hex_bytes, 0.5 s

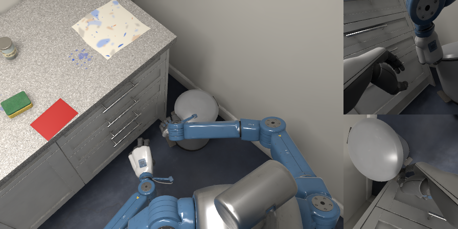R 38 1699 862, -36 31 88, 24 94 -23, 0, tips 47 111 134, 41 156 172, 7 57 91, -14 53 83, -31 53 77. L -63 1691 642, 4 80 60, 33 55 -76, 42, tips 22 -35 177, 33 -98 178, 9 -98 178, -14 -57 94, -31 -55 85. Camera 2102, 3 89 45, 100 -4 0

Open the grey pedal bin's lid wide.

9134A67896818C282AFFF800800800800800800800800800800800800800800800800800800800800800B09800800800800800800800800800800800800800800800
